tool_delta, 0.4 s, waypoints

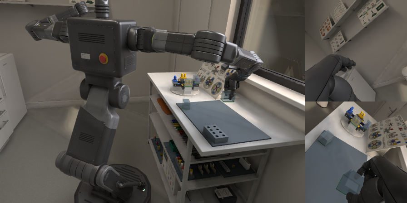R 399 369 930, 0 100 -1, -7 1 100, 20, tips 16 22 124, 15 71 125, 7 44 64, -10 41 58, -22 41 52. L -530 94 1545, -30 82 49, 43 57 -70, 96, tips 15 12 123, 21 -106 124, 4 -106 125, -13 -107 122, -28 -104 102. Base. Camera 1367, 2 41 91, 100 -4 0

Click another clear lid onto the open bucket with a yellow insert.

R521632499499500500485t502525493i504476492m500501498r499502498l500500500 L500500499500500500500 B500499500
